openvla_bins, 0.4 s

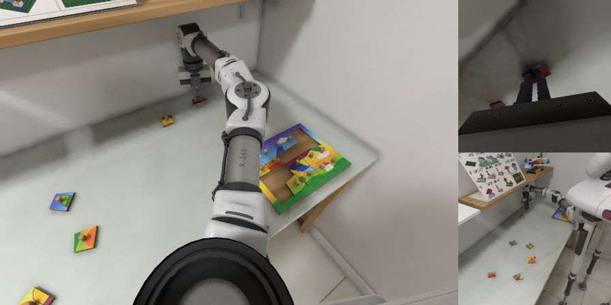R -122 -219 793, 0 64 77, 98 -14 11, 11. Base. Camera 507, 0 -63 -77

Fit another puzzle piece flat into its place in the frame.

152 128 93 128 128 128 0 128 128 128
